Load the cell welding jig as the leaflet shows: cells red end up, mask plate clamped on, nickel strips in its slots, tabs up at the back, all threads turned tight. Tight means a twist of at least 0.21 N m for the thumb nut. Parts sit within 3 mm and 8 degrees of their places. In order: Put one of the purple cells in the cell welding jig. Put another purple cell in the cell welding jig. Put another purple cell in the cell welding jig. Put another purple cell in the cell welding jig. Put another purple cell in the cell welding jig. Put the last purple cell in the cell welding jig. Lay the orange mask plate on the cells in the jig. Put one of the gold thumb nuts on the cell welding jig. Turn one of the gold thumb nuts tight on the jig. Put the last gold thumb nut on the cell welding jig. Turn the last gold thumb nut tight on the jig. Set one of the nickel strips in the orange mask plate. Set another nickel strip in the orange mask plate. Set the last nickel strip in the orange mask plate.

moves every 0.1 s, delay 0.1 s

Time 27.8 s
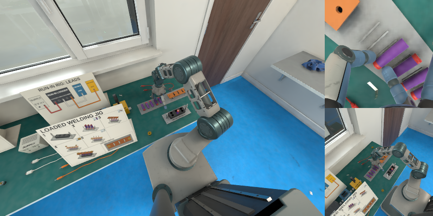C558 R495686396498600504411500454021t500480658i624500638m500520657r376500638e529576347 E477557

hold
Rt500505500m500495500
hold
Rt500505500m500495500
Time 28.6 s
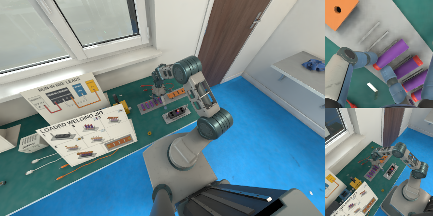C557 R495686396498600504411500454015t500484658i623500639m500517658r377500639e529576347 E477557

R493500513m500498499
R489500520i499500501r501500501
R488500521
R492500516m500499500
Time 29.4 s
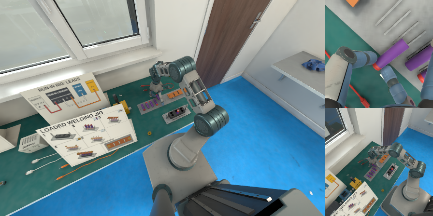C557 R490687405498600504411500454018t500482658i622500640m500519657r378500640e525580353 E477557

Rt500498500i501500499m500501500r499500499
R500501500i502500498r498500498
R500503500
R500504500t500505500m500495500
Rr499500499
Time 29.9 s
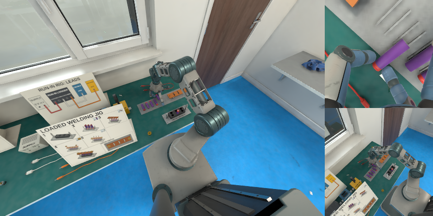C557 R490687405498600504411500454021t500480658i623500639m500520657r377500639e525580353 E477557

Rt500505500m500495500
Rt500501499m500498499
R500497499t500501499i499500501r501500501
R501491498499500500500r502500502
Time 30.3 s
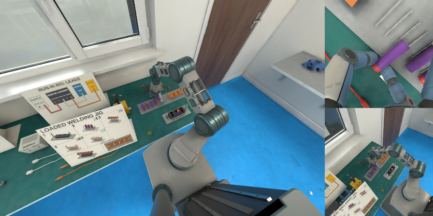C557 R490688405498600504411500454015t500483658i624500638m500518658r376500638e525580353 E477557

R502486496i498500502
R504485494498500499500e505494494
R504485493
R504486491498500499500
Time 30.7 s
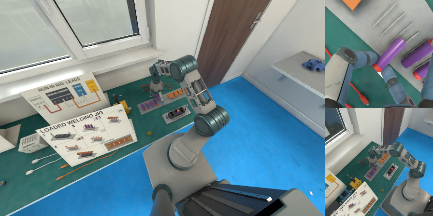C557 R491681403499600502411500454015t500483658i622500640m500518658r378500640e527576351 E477557

R505487490498500499500
R506490490498500499500
R505493492
hold
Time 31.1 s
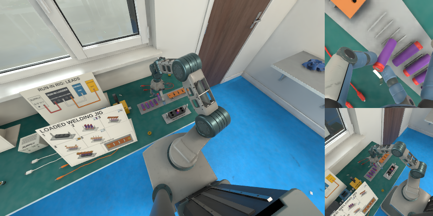C557 R494676398500600500411500454015t500483658i622500640m500518658r378500640e529573348 E477557

R500499499
hold
hold
Rt500503499i498500501m500495498r502500502
R500498499t500504498i497500503r503500503
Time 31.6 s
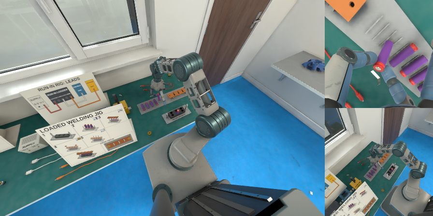C557 R494676398500600500411500454015t500483658i622500640m500518658r378500640e529573347 E477557

R502489497i495500504m500494497r504500504
R505479493i493500505r504500503
R513473487500501500500i495500504
R523474480501501500500i495500504r502500502
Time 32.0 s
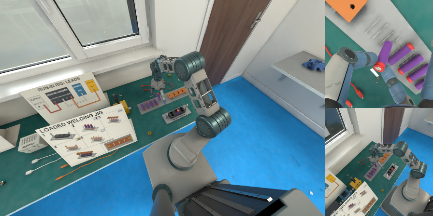C558 R495670396500600500411500454014t500484657i615500645m500517657r383500644e532568343 E477557

R533481474i495500504r505500504
R539488470502500501500t500504498i497500502m500493497r505500504
R541493468502500502500t500505498i499500500m500492497r503500502
R541495466503500502500t500504498m500493497
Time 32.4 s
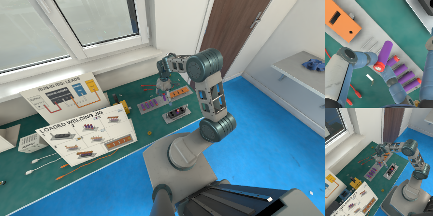C558 R510663384498600504411500455014t500484657i611500649m500517657r387500648e545558328 E477557

R538499463506500503500i498500501m500494497r499500499e530485453
R533503462509500505500i494500503m500493496
R525505466510500505500t500503499i496500503m500495498
R517505475508500504500t500504498m500493497
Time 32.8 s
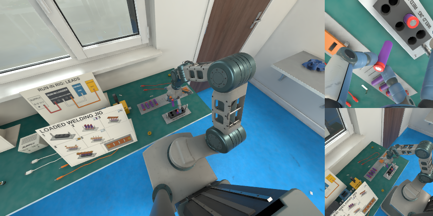C557 R525663369493599515411500455013t500484657i608500650m500517657r387500647e556552309 E477557

R509503487t500503499m500495498r499500499
R503501495i501500499
Rr498500499
hold
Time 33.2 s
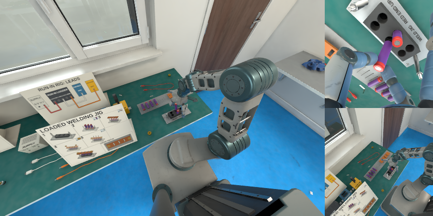C558 R528664364490598520411500455014t500484657i607500651m500517657r386500647e558551304 E477557

hold
R500501501499500499500i502500499r499500499
R500502502497500499500i503500498r498500499
R500503502496500498500
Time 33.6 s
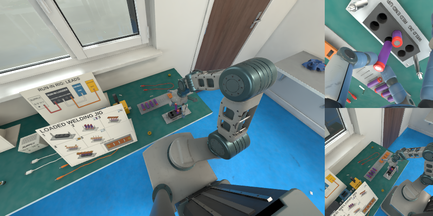C557 R528665364491598518411500455014t500484657i609500650m500517657r385500646e557551306 E477557

R500503502496500498500
R499502501497500498500
R499502501497500498500
R500503501
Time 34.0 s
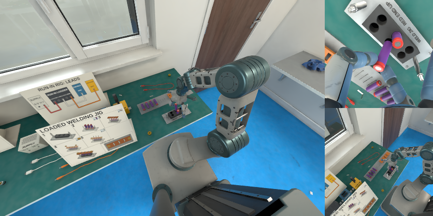C557 R528666365493599513411500455014t500484657i610500648m500517657r384500645e556552310 E477557

R500504501
R499503501
R499502501
R500502501
